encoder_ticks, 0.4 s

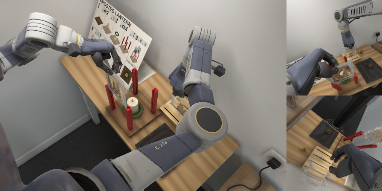R joints 8 82 -82 37 88 -98 -140, 608 -117 224, 40 -7 -91, -90 18 -41, 18, tips 15 30 124, 24 63 125, 6 63 125, -10 40 66, -22 39 59. L joints 41 60 -60 131 49 -96 61, 407 70 367, 5 -32 -95, -98 14 -10, 0, tips 16 -42 124, 24 -54 125, 8 -54 125, -10 -43 56, -22 -42 51. Torso joints 689. Base. Camera 138 -306 900, 42 36 -83, 67 -74 1
2135,2984,1112,2464,3048,934,455,18,15,30,124,24,63,125,6,63,125,-10,40,66,-22,39,59,2516,2730,1363,3539,2601,953,2746,0,16,-42,124,24,-54,125,8,-54,125,-10,-43,56,-22,-42,51,689,0,0,2048

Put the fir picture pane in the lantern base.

2135,2984,1112,2465,3048,934,456,18,15,31,124,24,63,126,6,63,125,-10,40,66,-21,39,60,2527,2712,1346,3541,2584,964,2736,0,19,-61,116,22,-46,122,6,-45,121,-11,-42,56,-22,-42,51,689,0,0,2048
